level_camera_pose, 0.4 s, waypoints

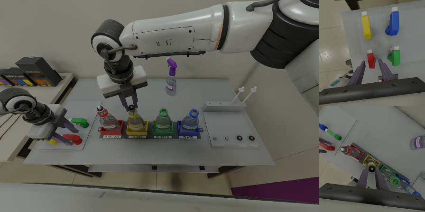R -111 363 283, -6 99 13, 91 0 42, 23. L -404 512 219, 0 100 0, -1 0 100, 50. Base. Head 3 52. Camera 1324, 0 79 62, 100 0 0
R472591321494599513591500542023 L399628305500600500499500600050 B500500500 E500500

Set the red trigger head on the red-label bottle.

R472594321494599513591501542042 L399629305500600500499500600010 E499500
